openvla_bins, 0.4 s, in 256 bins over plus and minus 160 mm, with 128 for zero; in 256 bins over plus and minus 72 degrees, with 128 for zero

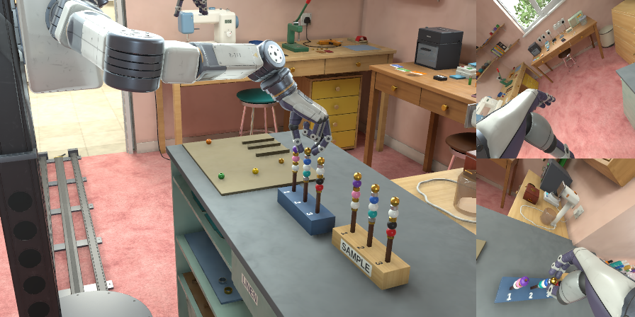R 157 -25 1184, -1 93 36, 99 5 -10, 16, tips 15 32 124, 24 62 125, 6 63 125, -10 41 58, -22 41 52. L -164 -511 1834, 0 93 37, -79 22 -57, 96, tips 15 12 123, 21 -106 124, 4 -106 125, -13 -107 122, -28 -104 102. Base. Camera 591, 0 -93 -37

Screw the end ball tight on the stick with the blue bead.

128 128 128 128 74 106 42 128 128 128 128 128 128 128 128 128 128 127 131 129 127 131 128 128 128 128 128 128 255 128 128 128 128 128 128 128 128 128 128 128 128 128 128 128 128 128 128
